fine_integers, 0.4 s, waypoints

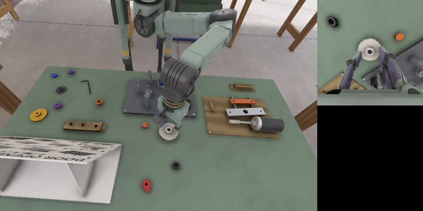R 744 21 900, 0 0 -100, -77 -64 0, 45. Base. Camera 1026 -79 1411, -59 12 -80, 14 99 4
74383,2140,89980,-28390,13410,35,4490,0,0,0

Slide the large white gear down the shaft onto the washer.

74460,2193,87879,-28271,13658,35,4491,7,-45,0
